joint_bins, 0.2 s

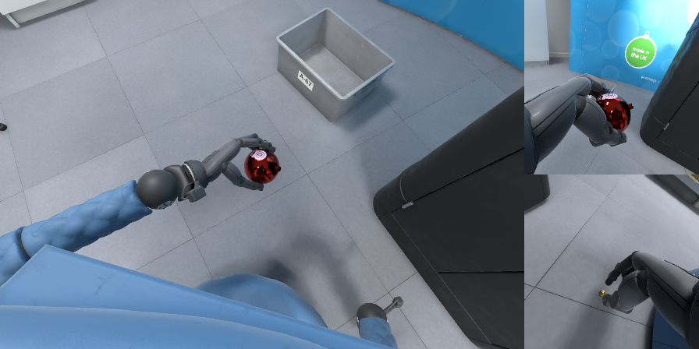R joints 14 -2 11 44 -32 -49 161, 230 -348 47, 21 -1 -98, -79 -59 -16, 8, tips 17 29 123, 25 63 125, 6 44 75, -13 40 67. L joints 16 37 -36 117 16 -17 65, 505 71 437, 11 -80 -59, -99 -2 -16, 71, tips 17 -7 123, 28 -93 125, 6 -95 124, -16 -89 121. Torso joints 10. Head 15 69. Camera 293 15 970, 35 9 -93, 26 -97 0

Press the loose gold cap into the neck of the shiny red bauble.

135 129 130 117 130 129 130 10 128 129 128 128 128 128 128 128 129 128 128 129 128 128 128 128 128 128 128 149 128 128 128 128 128 128 128 128 128 128 128 128 128 128 128
